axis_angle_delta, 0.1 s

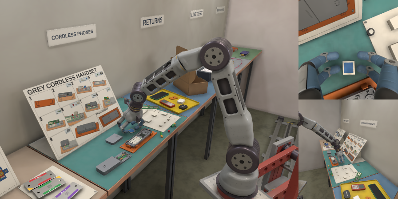R 609 -473 808, 4 -37 -93, -100 -10 0, 39, tips 18 -28 131, 18 28 130, -18 28 131, -18 -27 131. Base. Camera 1078 524 1467, -46 -79 -41, -87 50 2

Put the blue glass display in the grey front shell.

position: 0.0 0.0 -0.2; gripper: 3.7; thumb: 0.0 0.2 0.0; index: 0.0 -0.2 0.0; middle: 0.0 -0.2 0.0; ring: 0.0 0.2 0.0
base: 0.0 0.0 0.0
